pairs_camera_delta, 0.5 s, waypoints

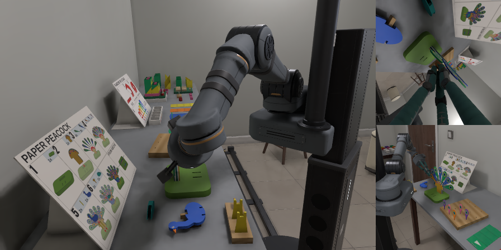R -18 92 735, -14 28 95, -99 2 -15, 8. Base. Camera 476, -4 -95 -32

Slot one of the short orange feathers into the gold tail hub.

position x=-8 y=+2 z=+7 rotation rx=+0.3 ry=+4.4 rz=-1.2 grip=+6 | base forward=+0 left=+0 turn_left=+0.0
